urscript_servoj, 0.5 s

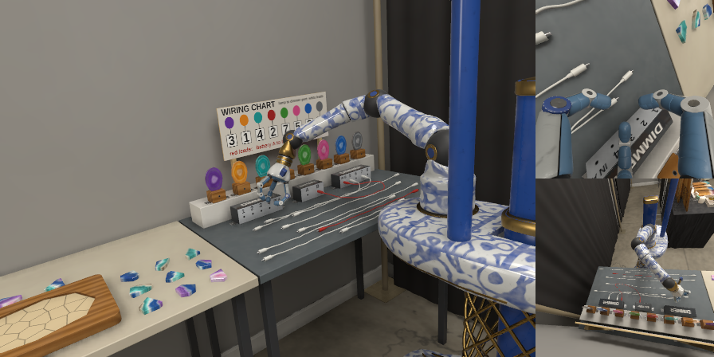R joints 21 67 61 81 -29 46 0, 594 260 905, -1 56 -83, 86 42 27, 42, tips 0 -29 133, 25 14 133, -25 15 132. Torso joints 543. Base. Camera -491 943 1347, 81 -52 -26, -56 -82 -11
servoj([0.3722, 1.1657, 1.0670, 1.4155, -0.5028, 0.8084, -0.0061])
rq_move(180)
set_thumb([0.000, -0.029, 0.133])
set_index([0.025, 0.014, 0.133])
set_middle([-0.025, 0.015, 0.132])
set_torso([0.543])
set_base([0.000, 0.000, 0.0000])

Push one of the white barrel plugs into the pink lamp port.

servoj([0.3188, 1.2273, 1.0603, 1.3302, -0.5123, 0.8554, -0.0720])
rq_move(179)
set_thumb([0.000, -0.028, 0.133])
set_base([0.000, 0.000, -0.0001])
